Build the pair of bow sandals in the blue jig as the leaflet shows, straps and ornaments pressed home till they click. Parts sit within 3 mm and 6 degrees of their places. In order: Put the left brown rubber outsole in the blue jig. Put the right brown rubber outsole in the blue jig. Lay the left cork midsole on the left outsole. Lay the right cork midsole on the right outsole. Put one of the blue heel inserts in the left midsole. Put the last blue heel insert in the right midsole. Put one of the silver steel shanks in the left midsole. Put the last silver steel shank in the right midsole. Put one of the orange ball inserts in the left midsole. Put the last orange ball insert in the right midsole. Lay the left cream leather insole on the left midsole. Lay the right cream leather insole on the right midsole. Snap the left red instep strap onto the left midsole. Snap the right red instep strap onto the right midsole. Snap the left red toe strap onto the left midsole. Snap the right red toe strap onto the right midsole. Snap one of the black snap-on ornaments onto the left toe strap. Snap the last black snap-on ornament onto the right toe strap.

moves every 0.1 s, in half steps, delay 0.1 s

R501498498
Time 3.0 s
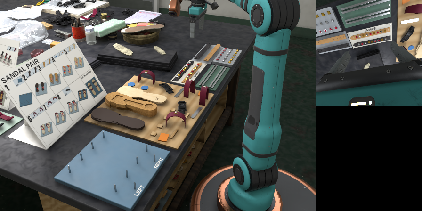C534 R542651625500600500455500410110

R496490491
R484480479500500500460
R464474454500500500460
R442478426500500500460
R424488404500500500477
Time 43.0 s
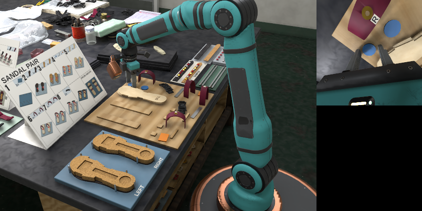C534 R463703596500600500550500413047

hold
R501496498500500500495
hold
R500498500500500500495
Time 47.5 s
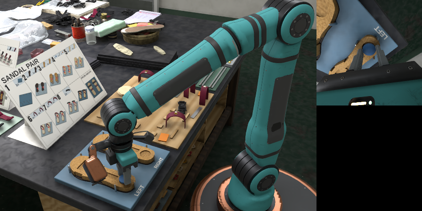C534 R467693434500600500549500413034

hold
hold
hold
R503498503
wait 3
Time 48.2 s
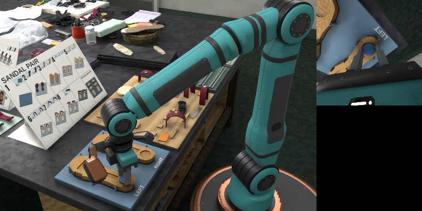C534 R467693434500600500549500413034

R503502503
R503504503498500500500
hold
R500500502
R500502500
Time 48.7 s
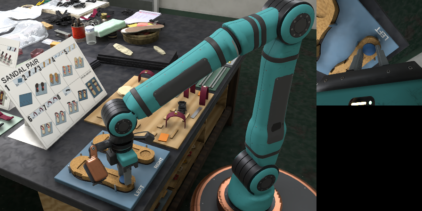C534 R467694434500600500548499413034

R502504500
R502504500
hold
R502498501
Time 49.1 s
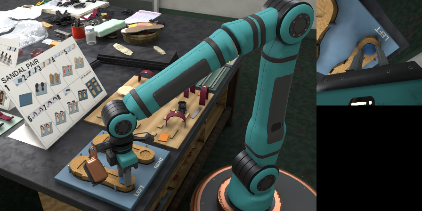C534 R467695434500600500549499413034

R502498501
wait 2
R502498501500500500510
R502498501500500500508
hold
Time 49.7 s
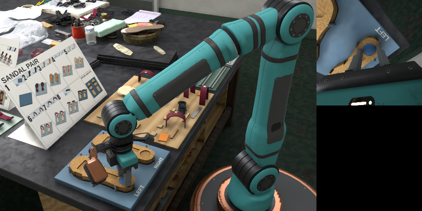C534 R467695435500600500549499413043

hold
R502490500
R502478500
R503464514500500500509
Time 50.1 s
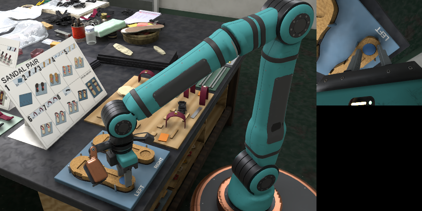C534 R467694434501600500549499413042

R506456540
R509458576500498500500
R511464609
R513472633500496502500
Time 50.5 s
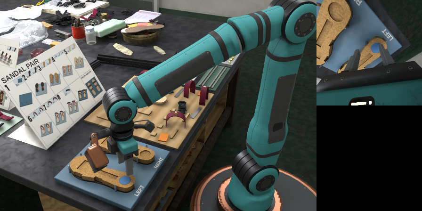C534 R468687446501600499549499413051

R513480643
R514486645502496500500
R512490645502496500500
R512492647502496500500
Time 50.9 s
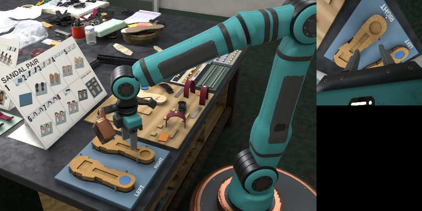C534 R470684472500600499551499414051

R512494647502496501500
R514496647502496501500
R514498647504496499500
R514500647504496499500
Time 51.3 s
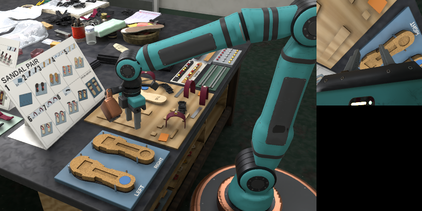C534 R472684498500600498553499415051

R512502647504496499500
R512502647502496500500
R512504647502496500500
R512506645502496500500
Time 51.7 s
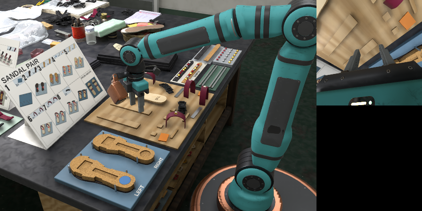C534 R474684525500600498555499417051

R514508645504496499500
R512510645504496499500
R512512647504496499500
R512516645502496500500
